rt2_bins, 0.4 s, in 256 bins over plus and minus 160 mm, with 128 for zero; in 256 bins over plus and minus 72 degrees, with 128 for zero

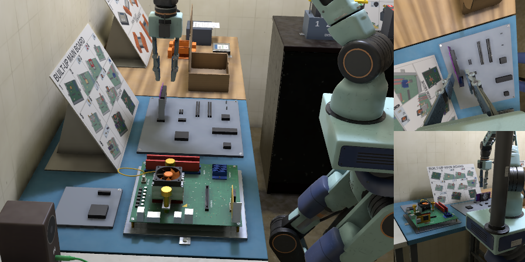R 554 -226 133, 0 1 -100, -100 -7 0, 33. Base. Camera 344 1208 727, 7 -88 -48, -100 -9 3

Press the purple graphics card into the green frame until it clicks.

0 136 111 107 127 128 128 193 128 128 128
